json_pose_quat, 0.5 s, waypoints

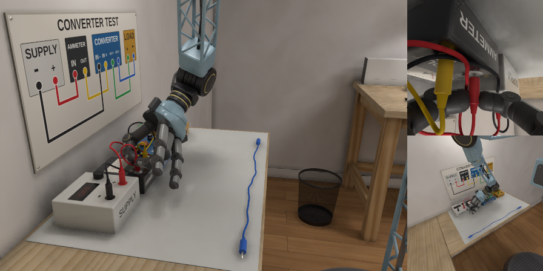R 672 278 71, 34 70 -62, -89 45 1, 6, tips 0 -17 157, 30 111 167, 0 12 159, -30 106 171. Camera 333 932 408, 24 -91 -35, -97 -26 0
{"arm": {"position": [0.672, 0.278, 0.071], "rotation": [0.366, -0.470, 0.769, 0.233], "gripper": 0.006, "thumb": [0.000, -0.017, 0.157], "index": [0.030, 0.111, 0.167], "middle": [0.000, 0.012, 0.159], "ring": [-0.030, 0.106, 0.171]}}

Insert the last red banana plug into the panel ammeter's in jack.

{"arm": {"position": [0.672, 0.278, 0.065], "gripper": 0.000, "thumb": [0.000, -0.001, 0.147], "index": [0.030, 0.096, 0.176], "middle": [0.000, -0.015, 0.141], "ring": [-0.030, 0.108, 0.170]}}
